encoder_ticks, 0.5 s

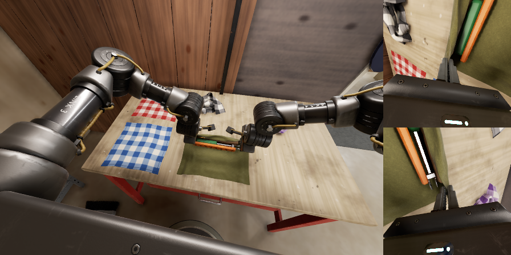R joints 90 20 -116 109 -63 -38 86, 557 -152 870, 50 0 -87, 87 0 50, 6. L joints 91 9 -116 105 -68 -34 96, 550 87 876, 49 1 -87, -87 -1 -49, 2. Torso joints 756. Base. Camera 125 14 1447, 63 12 -77, 18 -98 0
3075,2275,725,3284,1329,1620,3026,6,3086,2151,728,3240,1279,1656,3138,2,756,0,0,2048

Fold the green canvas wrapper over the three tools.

3050,2247,678,3356,1286,1439,3152,7,3059,2097,672,3305,1201,1493,3312,0,758,0,0,2048
